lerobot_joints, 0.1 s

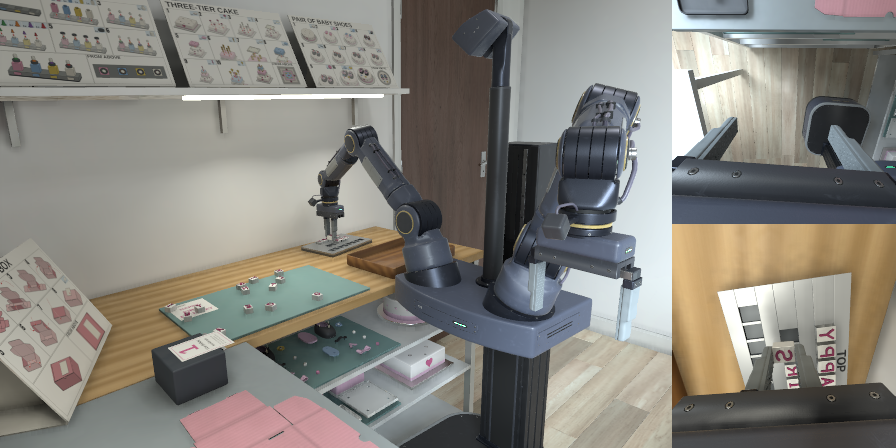R joints 86 28 -13 73 10 60 -111, 25 -720 866, 0 0 -100, 19 -98 0, 25. L joints 21 14 -3 76 -17 82 -23, 421 462 1052, 0 0 -100, 0 -100 0, 110. Torso joints 468. Base. Camera 1032 762 1339, -56 -80 -23, -81 58 -4
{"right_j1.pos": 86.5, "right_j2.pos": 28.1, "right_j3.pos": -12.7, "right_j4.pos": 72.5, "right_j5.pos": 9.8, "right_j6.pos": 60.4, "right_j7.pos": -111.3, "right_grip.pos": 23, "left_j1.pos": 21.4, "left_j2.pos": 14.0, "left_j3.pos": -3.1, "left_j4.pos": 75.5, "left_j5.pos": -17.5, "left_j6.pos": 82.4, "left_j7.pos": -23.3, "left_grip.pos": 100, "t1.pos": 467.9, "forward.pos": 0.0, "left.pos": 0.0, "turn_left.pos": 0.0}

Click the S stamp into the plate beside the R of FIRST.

{"right_j1.pos": 88.7, "right_j2.pos": 31.0, "right_j3.pos": -12.2, "right_j4.pos": 68.8, "right_j5.pos": 10.1, "right_j6.pos": 61.1, "right_j7.pos": -114.8, "right_grip.pos": 0, "left_j1.pos": 21.3, "left_j2.pos": 14.0, "left_j3.pos": -3.1, "left_j4.pos": 75.6, "left_j5.pos": -17.5, "left_j6.pos": 82.4, "left_j7.pos": -23.2, "left_grip.pos": 100, "t1.pos": 468.0, "forward.pos": -0.3, "left.pos": 0.0, "turn_left.pos": 0.0}
